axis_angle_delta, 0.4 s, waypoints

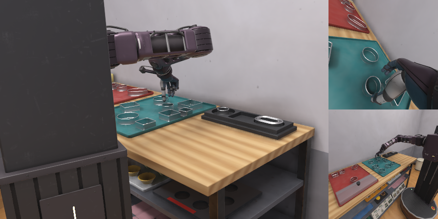R 422 -514 63, 1 0 -100, 67 -74 1, 60, tips 13 3 105, 20 76 105, 5 76 105, -8 34 56, -18 33 51. Base. Camera -840 76 428, 87 -39 -29, -43 -90 -5

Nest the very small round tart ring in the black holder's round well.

position: 0.0 0.0 -3.2; gripper: 6.0; thumb: 0.0 0.0 0.0; index: 0.0 0.0 0.0; middle: 0.0 0.1 0.0; little: 0.0 0.0 0.0
base: 0.0 0.0 0.0
